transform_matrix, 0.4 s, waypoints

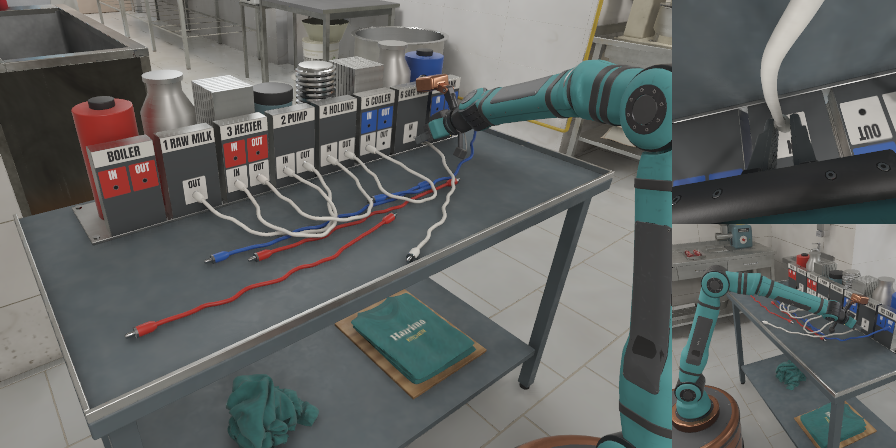R 949 84 59, 74 32 -60, -39 92 0, 16. Camera -300 641 568, 84 -21 -51, -23 -97 2
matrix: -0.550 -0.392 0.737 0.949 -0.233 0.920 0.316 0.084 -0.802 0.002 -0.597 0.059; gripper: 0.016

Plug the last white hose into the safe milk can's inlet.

matrix: -0.551 -0.393 0.737 0.958 -0.233 0.920 0.316 0.089 -0.802 0.002 -0.598 0.059; gripper: 0.000
